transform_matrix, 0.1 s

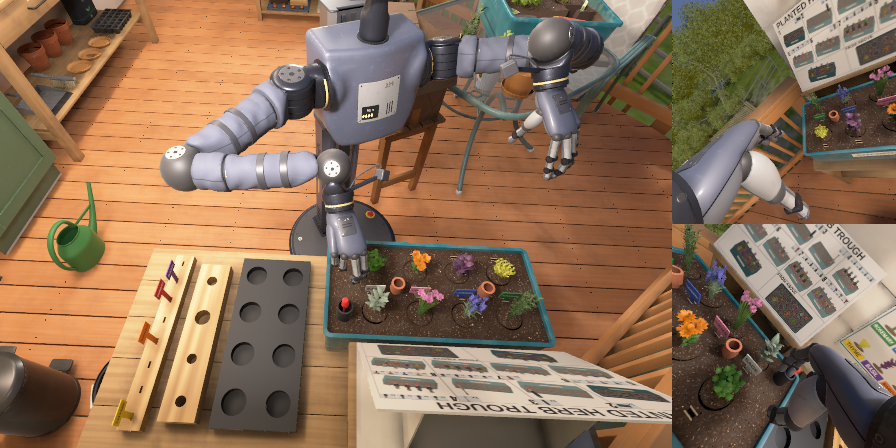R 494 -251 1022, 10 -3 -99, 99 -12 11, 51, tips 15 14 124, 24 80 125, 6 80 125, -10 40 66, -21 39 60. L 484 169 1191, 0 0 -100, -100 0 0, 96, tips 15 12 123, 21 -106 124, 4 -106 125, -13 -107 122, -28 -104 102. Base. Camera 805 -456 1699, -51 26 -82, 41 91 4
right matrix: 0.122 0.987 0.103 0.494 0.992 -0.119 -0.034 -0.251 -0.021 0.106 -0.994 1.022; gripper: 0.051; thumb: 0.015 0.014 0.124; index: 0.024 0.080 0.125; middle: 0.006 0.080 0.125; ring: -0.010 0.040 0.066; little: -0.021 0.039 0.060
left matrix: 0.000 -1.000 -0.001 0.484 -1.000 0.000 0.000 0.169 0.000 0.001 -1.000 1.191; gripper: 0.096; thumb: 0.015 0.012 0.123; index: 0.021 -0.106 0.124; middle: 0.004 -0.106 0.125; ring: -0.013 -0.107 0.122; little: -0.028 -0.104 0.102
base: 0.000 0.000 0.000

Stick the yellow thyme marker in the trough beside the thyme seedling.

right matrix: 0.284 0.948 0.140 0.499 0.959 -0.283 -0.030 -0.294 0.012 0.143 -0.990 1.015; ring: -0.010 0.040 0.065; little: -0.021 0.040 0.060
